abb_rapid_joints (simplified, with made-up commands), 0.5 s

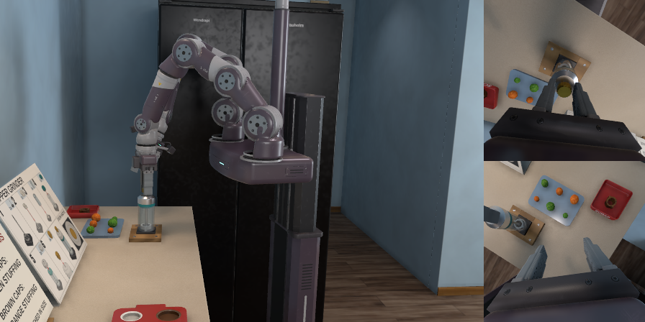R joints 25 0 52 114 91 20 37, 368 -249 1063, 36 21 -91, 50 -86 0, 72. L joints -37 40 9 105 0 26 42, 377 -50 1038, 0 0 -100, -8 100 0, 35. Torso joints 866. Base. Camera 608 1653 1456, -31 -93 -18, -95 31 4
T_ROB_R: MoveAbsJ [25.1,0.0,51.5,113.7,90.6,20.1,36.8], v10, fine, tool0;
T_ROB_R: g_MoveTo 71.7;
T_ROB_L: MoveAbsJ [-37.1,39.9,8.8,105.1,0.0,26.1,41.9], v10, fine, tool0;
T_ROB_L: g_MoveTo 34.9;
Set_torso [865.8];
Set_base [0.0,0.0,0.0];

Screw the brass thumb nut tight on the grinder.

T_ROB_L: MoveAbsJ [-37.1,39.5,9.8,104.2,0.0,26.6,105.0], v10, fine, tool0;
Set_base [-0.2,0.1,0.0];
